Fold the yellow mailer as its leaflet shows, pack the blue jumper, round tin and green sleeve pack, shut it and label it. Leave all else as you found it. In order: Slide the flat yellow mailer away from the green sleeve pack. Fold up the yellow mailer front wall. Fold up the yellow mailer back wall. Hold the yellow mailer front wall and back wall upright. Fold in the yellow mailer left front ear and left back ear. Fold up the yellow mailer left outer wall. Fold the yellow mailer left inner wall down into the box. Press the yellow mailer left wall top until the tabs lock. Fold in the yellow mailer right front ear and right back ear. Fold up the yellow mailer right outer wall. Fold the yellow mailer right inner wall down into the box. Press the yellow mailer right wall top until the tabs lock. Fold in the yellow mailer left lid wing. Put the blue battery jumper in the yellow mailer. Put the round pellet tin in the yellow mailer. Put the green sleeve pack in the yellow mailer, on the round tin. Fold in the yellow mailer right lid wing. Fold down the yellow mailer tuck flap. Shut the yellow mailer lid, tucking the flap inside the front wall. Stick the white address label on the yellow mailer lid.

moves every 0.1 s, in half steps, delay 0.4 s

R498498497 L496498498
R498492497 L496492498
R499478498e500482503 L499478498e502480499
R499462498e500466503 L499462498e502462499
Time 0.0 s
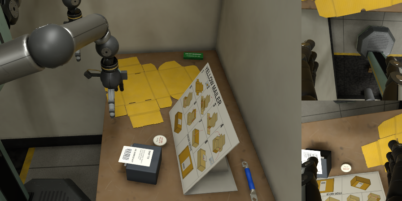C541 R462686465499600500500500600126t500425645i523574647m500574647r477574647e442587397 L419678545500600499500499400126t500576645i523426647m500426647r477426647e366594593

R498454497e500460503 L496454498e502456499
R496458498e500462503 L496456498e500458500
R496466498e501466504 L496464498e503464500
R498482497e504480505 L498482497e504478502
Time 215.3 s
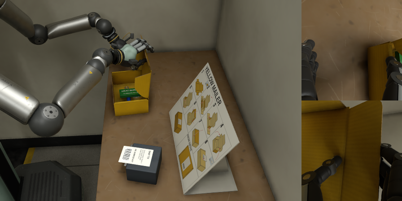C541 R491676527569531565528405516037t500473643i523538646m500528645r477527646e420653405 L472721577557580480509470405126t500576645i523426647m500426647r477426647e359676577

R469542499495498506500m500503500r500503500 Lt500478507
R480528500493498508500i500494500m500503500
Ri500492500r500502501
Ri500491500m500498500
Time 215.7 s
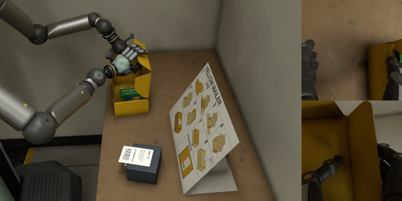C541 R486680528575502567506400497041t500472644i523536646m500531647r477531646e412664408 L472722577557580480509470405126t500576645i523426647m500426647r477426647e359676577

R500502503500500500500i500490499m500497499
Ri500489499m500496500r500498500 Lt500477507
Ri500489498
Ri500489499m500496500
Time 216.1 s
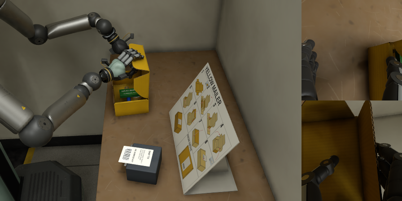C541 R482685527574506567509400500053t500466645i523538647m500537647r477535647e410665406 L472722577557580480509470405126t500576645i523426647m500426647r477426647e359676577

Ri500489498
R500506503497500502500i500489498 Lt500476507
R490520500488498511500i500489498
R476538495477496525500m500497499
R474542495468496534500i500490499
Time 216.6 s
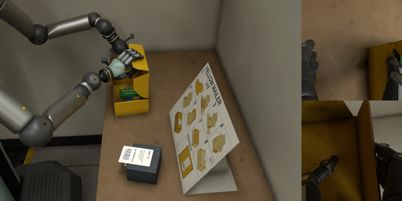C541 R481684527574505567508400499051t500466645i523536647m500534647r477534647e410665406 L472722577557580480509470405126t500577645i523426647m500426647r477426647e359676577

R481540495463496541500r500496499
R498534497463496541500i500496500r500491499 Lt500476507
R516532498465498537500i500504501m500494500r500484499
R519522498475498527500i500508501m500494500r500480498
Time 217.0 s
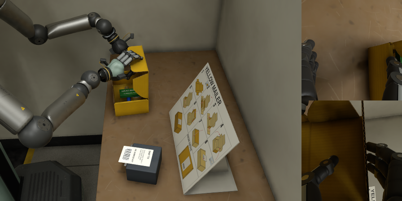C541 R479687526572517567517402507051t500466645i523531646m500534647r477537647e411664404 L472722577557580480509470405126t500576645i523426647m500426647r477426647e359676577

Rm500500501r500479498
R478504497i500505500m500502500r500482497e501496494
R448496494501500502500m500503500e491502482
R434486495503502498500r500492499e486506475
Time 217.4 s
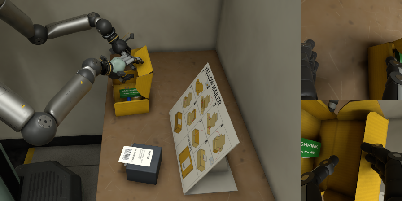C541 R478693525562550560541414530049t500466645i523525646m500532646r477546647e416658404 L472722577557580480509470405126t500576645i523426647m500426647r477426647e359676577

R433478498504500495500r500497500
R441462502507500490500r500500501
R450448503511500482500r500502501
R465444504514502482500r500505501
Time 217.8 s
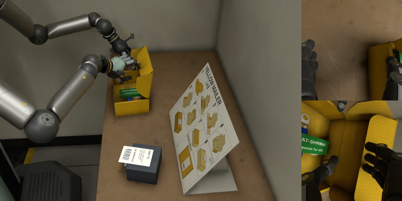C541 R474694524559555558544417534049t500466645i523533646m500532647r477526645e416657403 L472722577557580480509470405126t500576645i523426647m500426647r477426647e359676577

R484444502514504489500r500507501e504492492 Lt500475507
R502452503515508506500r500507501e505492496
R518460507515510526500
R525466506515510536500
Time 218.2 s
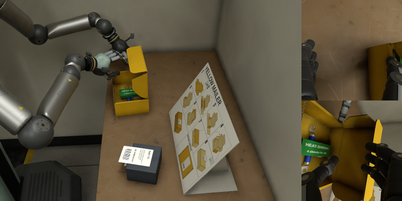C541 R461685523564547561537412529050t500466645i523533646m500533646r477525645e414658398 L472722577557580480509470405126t500576645i523426647m500426647r477426647e359676577

R526470501513510540500
R517480499509508531500
R507494500504504515500
hold
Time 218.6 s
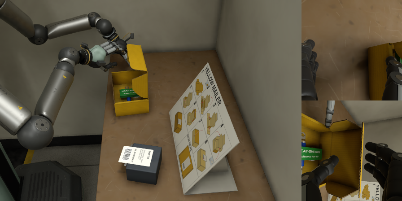C541 R461674523565543562543411516050t500466645i523533646m500533646r477532646e414657398 L472722577557580480509470405126t500576645i523426647m500426647r477426647e359676577

hold
Lt500476506
hold
hold
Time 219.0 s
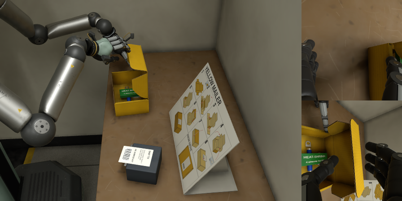C541 R465670523559552562561421507050t500466645i523533646m500533646r477533646e414660403 L472722577557580480509470405126t500576645i523426647m500426647r477426647e359676577

R501502504
hold
R501502504
Lt500476507
R500500503
R502498503498500501500t500498500i500502500m500502500r500502500
R512484503496502511500t500497500m500503500r500503500e531476527
R524468505491502522500i500502500e558452546
R534464505491504527500e568430559
